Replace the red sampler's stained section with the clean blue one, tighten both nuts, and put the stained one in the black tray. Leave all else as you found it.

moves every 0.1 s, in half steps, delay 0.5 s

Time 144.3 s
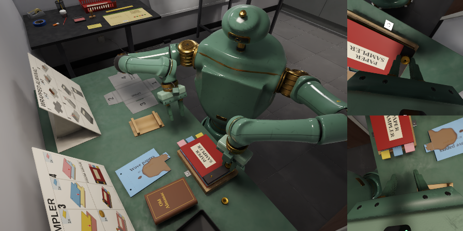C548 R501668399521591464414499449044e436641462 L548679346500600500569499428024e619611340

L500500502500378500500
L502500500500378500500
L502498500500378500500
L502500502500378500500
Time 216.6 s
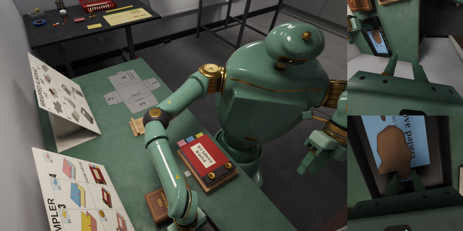C548 R511693286517596478420501441033e481637366 L591639319472591469592534518040e679595337

R500484500
R502458500500500500536
R503430508
R505412521
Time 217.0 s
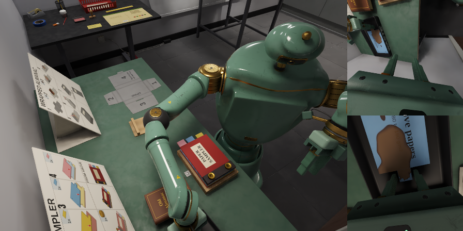C548 R511693286516597479420500441044e481637366 L591639319472591469592534518040e679595337

R506412545
R511428572
R515440587
R516446591
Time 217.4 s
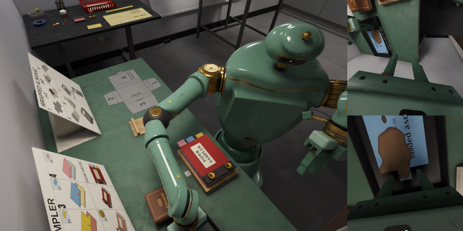C548 R511691286516597479420500441059e481635366 L591639319472591469592534518040e679595337

R514454578
R510466560
R507478535
R504492517
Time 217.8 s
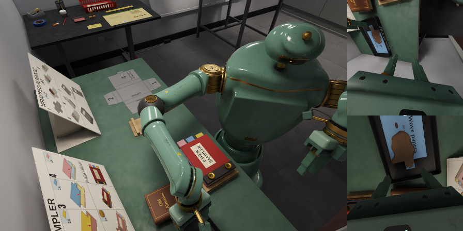C548 R513672295515597479420500440080e476626372 L591639319472591469592534518040e679595337

R501498504
hold
hold
hold
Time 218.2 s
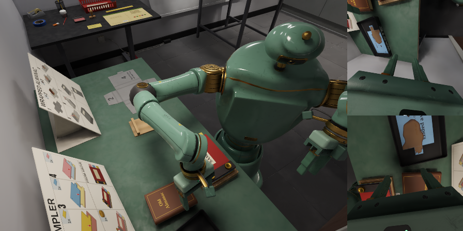C548 R515663310515597479420500440080e469622382 L591639319472591469592534518040e679596337

hold
hold
hold
hold
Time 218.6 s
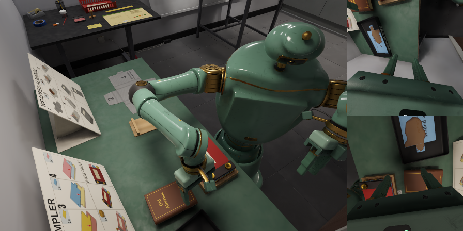C548 R516662313515597480420500440080e469622383 L591639319472591469592534518040e679595337

hold
hold
hold
hold
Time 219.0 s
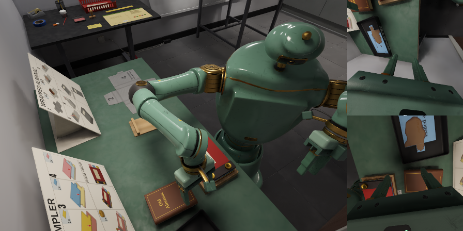C548 R516662313516597480420500440080e469622383 L591639319472591469592534518040e679595337

hold
hold
hold
hold
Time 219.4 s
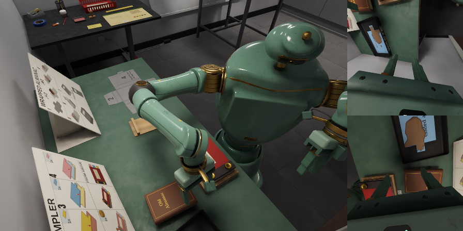C548 R516662313516597480420500440080e469622383 L591639319472591469592534518040e679595337

done
